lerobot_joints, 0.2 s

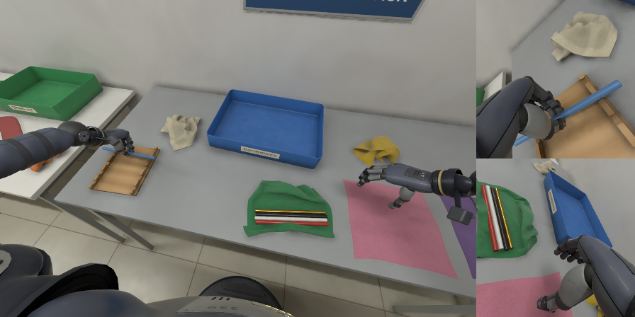R joints 5 71 -12 107 96 -56 -41, 458 -343 133, 5 6 -100, 60 80 8, 80, tips 15 0 124, 21 94 125, 4 94 125, -12 95 121, -28 95 107. L joints 50 76 -74 80 83 -29 2, 534 527 56, 0 0 -100, -100 4 0, 7, tips 15 -34 125, 21 -55 127, 4 -56 126, -12 -55 120, -28 -50 109. Torso joints 788. Base. Head 10 52. Camera 124 13 642, 60 11 -79, 17 -98 0
{"right_j1.pos": 5.0, "right_j2.pos": 70.9, "right_j3.pos": -11.9, "right_j4.pos": 107.0, "right_j5.pos": 95.8, "right_j6.pos": -55.6, "right_j7.pos": -41.3, "right_grip.pos": 83, "right_thumb_x.pos": 15.3, "right_thumb_y.pos": -0.3, "right_thumb_z.pos": 124.5, "right_index_x.pos": 20.9, "right_index_y.pos": 94.3, "right_index_z.pos": 125.3, "right_middle_x.pos": 4.1, "right_middle_y.pos": 94.3, "right_middle_z.pos": 125.3, "right_ring_x.pos": -12.0, "right_ring_y.pos": 95.2, "right_ring_z.pos": 121.4, "right_little_x.pos": -28.0, "right_little_y.pos": 95.4, "right_little_z.pos": 106.8, "left_j1.pos": 49.9, "left_j2.pos": 76.4, "left_j3.pos": -73.9, "left_j4.pos": 79.8, "left_j5.pos": 83.2, "left_j6.pos": -28.7, "left_j7.pos": 2.4, "left_grip.pos": 7, "left_thumb_x.pos": 15.1, "left_thumb_y.pos": -33.8, "left_thumb_z.pos": 124.6, "left_index_x.pos": 21.1, "left_index_y.pos": -55.2, "left_index_z.pos": 126.6, "left_middle_x.pos": 4.3, "left_middle_y.pos": -56.3, "left_middle_z.pos": 125.8, "left_ring_x.pos": -12.4, "left_ring_y.pos": -55.2, "left_ring_z.pos": 120.5, "left_little_x.pos": -28.0, "left_little_y.pos": -50.0, "left_little_z.pos": 109.4, "t1.pos": 787.7, "forward.pos": 0.0, "left.pos": 0.0, "turn_left.pos": 0.0, "pan.pos": 10.0, "tilt.pos": 52.1}

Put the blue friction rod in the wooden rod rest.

{"right_j1.pos": 5.0, "right_j2.pos": 70.9, "right_j3.pos": -11.9, "right_j4.pos": 107.0, "right_j5.pos": 95.9, "right_j6.pos": -55.6, "right_j7.pos": -41.3, "right_grip.pos": 83, "right_thumb_x.pos": 15.4, "right_thumb_y.pos": -0.6, "right_thumb_z.pos": 124.4, "right_index_x.pos": 20.8, "right_index_y.pos": 94.4, "right_index_z.pos": 125.0, "right_middle_x.pos": 4.1, "right_middle_y.pos": 94.1, "right_middle_z.pos": 125.2, "right_ring_x.pos": -12.1, "right_ring_y.pos": 95.0, "right_ring_z.pos": 121.4, "right_little_x.pos": -28.0, "right_little_y.pos": 95.3, "right_little_z.pos": 106.8, "left_j1.pos": 49.9, "left_j2.pos": 76.4, "left_j3.pos": -74.0, "left_j4.pos": 79.9, "left_j5.pos": 83.1, "left_j6.pos": -28.7, "left_j7.pos": 2.4, "left_grip.pos": 0, "left_thumb_x.pos": 17.9, "left_thumb_y.pos": -53.7, "left_thumb_z.pos": 117.7, "left_index_x.pos": 20.6, "left_index_y.pos": -41.7, "left_index_z.pos": 121.7, "left_middle_x.pos": 4.5, "left_middle_y.pos": -49.8, "left_middle_z.pos": 122.9, "left_ring_x.pos": -12.4, "left_ring_y.pos": -54.3, "left_ring_z.pos": 120.6, "left_little_x.pos": -27.9, "left_little_y.pos": -50.0, "left_little_z.pos": 109.4, "t1.pos": 787.7, "forward.pos": 0.1, "left.pos": 0.0, "turn_left.pos": 0.0, "pan.pos": 10.1, "tilt.pos": 52.1}
